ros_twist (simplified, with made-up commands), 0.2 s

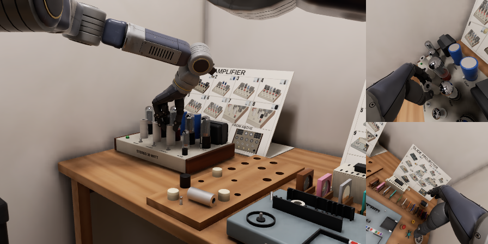R 481 -313 332, 0 0 -100, 100 0 0, 96, tips 15 -12 123, 21 106 124, 4 106 125, -13 107 122, -28 104 102. L 553 362 108, 4 3 -100, 12 -99 -3, 18, tips 15 -29 124, 24 -62 126, 5 -61 125, -10 -43 56, -22 -42 51. Base. Camera -147 -355 342, 71 67 -22, 69 -73 0

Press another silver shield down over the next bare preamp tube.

right_twist: {linear: {x: -0.002, y: -0.003, z: 0.000}, angular: {x: 0.00, y: 0.00, z: 0.00}}
right_gripper: {position: 0.096}
right_thumb: {thumb_x: 0.000, thumb_y: 0.000, thumb_z: 0.000}
right_index: {index_x: 0.000, index_y: 0.000, index_z: 0.000}
right_middle: {middle_x: 0.000, middle_y: 0.000, middle_z: 0.000}
right_ring: {ring_x: 0.000, ring_y: 0.000, ring_z: 0.000}
right_little: {little_x: 0.000, little_y: 0.000, little_z: 0.000}
left_twist: {linear: {x: -0.002, y: -0.001, z: -0.040}, angular: {x: 0.00, y: 0.00, z: 0.00}}
left_gripper: {position: 0.002}
left_thumb: {thumb_x: 0.002, thumb_y: -0.008, thumb_z: -0.007}
left_index: {index_x: 0.001, index_y: 0.006, index_z: -0.003}
left_middle: {middle_x: 0.000, middle_y: 0.005, middle_z: -0.003}
left_ring: {ring_x: 0.000, ring_y: 0.000, ring_z: 0.000}
left_little: {little_x: 0.000, little_y: 0.000, little_z: 0.000}
cmd_vel: {linear: {x: 0.000, y: 0.000}, angular: {z: 0.00}}
